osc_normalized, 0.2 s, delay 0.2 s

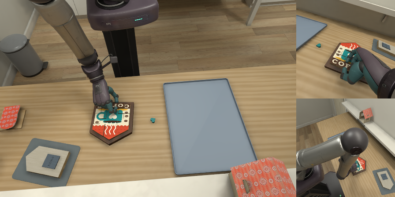R 385 -63 23, 11 39 -91, 98 -21 3, 10, tips 18 29 107, 18 63 109, 6 45 63, -10 43 56, -22 42 51. Base. Camera 856 9 750, -55 7 -83, 19 98 -4

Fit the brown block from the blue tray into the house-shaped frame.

[-0.001, -0.001, 0.009, 0.000, 0.000, 0.000, 0.84, 0.006, -0.032, 0.019, -0.009, 0.046, 0.024, 0.000, 0.000, 0.000, 0.000, 0.000, 0.000, 0.000, 0.000, 0.000, 0.000, 0.000, 0.000]
